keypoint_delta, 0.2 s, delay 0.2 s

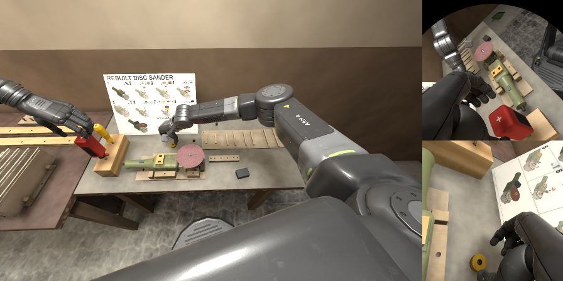R -195 585 427, 0 100 0, -88 0 47, 26, tips 15 18 124, 15 75 125, 6 43 75, -10 40 66, -22 39 60. L -451 388 306, 0 100 0, -100 0 5, 62, tips 15 -8 124, 21 -85 125, 4 -86 125, -12 -86 122, -28 -88 109. Base. Head -17 53. Camera 639, 0 81 59, 100 0 0

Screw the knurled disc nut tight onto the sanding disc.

R501513502496501502504501498t500500500i500500500m500500500l500500500 L500500500505500500496500500t500500500i500499500m500500500r500500500l500501500 B500500500
